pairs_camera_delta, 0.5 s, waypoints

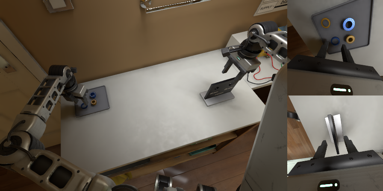R 366 -83 671, -4 57 82, -32 -79 53, 55. L -300 30 758, 3 54 84, 98 17 -15, 42. Base. Camera 690, -4 -54 -84

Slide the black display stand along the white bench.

R: position x=-1 y=+13 z=+16 rotation rx=+0.1 ry=+0.2 rz=+0.3 grip=-5 | L: position x=+0 y=+0 z=+0 | base forward=+0 left=+0 turn_left=+0.0
